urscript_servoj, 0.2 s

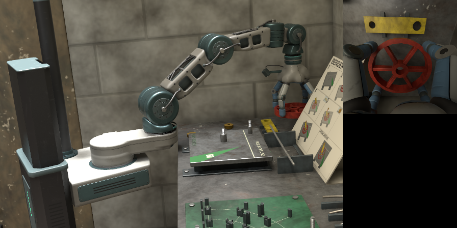R joints 13 -6 46 49 1 86 -28, 721 -97 76, 0 0 -100, 94 35 0, 133, tips 0 -75 157, 76 0 158, 0 77 158, -76 0 158. Torso joints 515. Base. Camera -379 -1489 572, 39 88 -27, 90 -43 -9
servoj([0.2208, -0.1017, 0.7993, 0.8469, 0.0125, 1.4948, -0.4841])
rq_move(44)
set_thumb([0.000, -0.075, 0.157])
set_index([0.076, 0.000, 0.158])
set_middle([0.000, 0.077, 0.158])
set_ring([-0.076, 0.000, 0.158])
set_torso([0.515])
set_base([0.000, 0.000, 0.0000])

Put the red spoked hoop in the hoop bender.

servoj([0.2363, -0.1426, 0.5664, 1.0786, 0.0462, 1.4899, -0.5010])
rq_move(68)
set_thumb([0.000, -0.041, 0.156])
set_index([0.025, 0.000, 0.153])
set_middle([0.000, 0.025, 0.153])
set_ring([-0.025, 0.000, 0.153])
set_base([0.000, 0.000, 0.0002])
